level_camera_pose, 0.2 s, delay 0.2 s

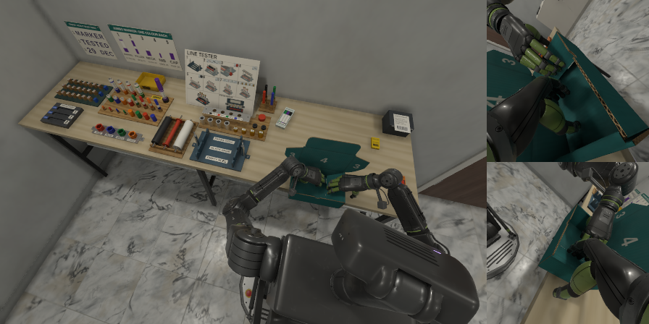R 423 932 357, 0 100 2, -97 -1 24, 86, tips 15 -3 124, 21 99 125, 4 98 125, -13 96 122, -27 95 107. L 298 964 430, 9 96 26, -97 2 23, 64, tips 15 -7 124, 21 -86 125, 4 -86 125, -13 -87 122, -28 -89 109. Base. Camera 1783, -2 87 49, 100 2 0
R606733339500600502403499524086t500500500i500500500m500500500r500500500l500500500 L574741358509596526403502523064t500500500i500500500m500500500r500500500l500500500 B500500500

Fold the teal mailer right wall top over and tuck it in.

R607735344504598519402499522071t500510501i499493501m500497501r500494500l499498501 L574745357509597524403504523048t509490501i500503499m500501500
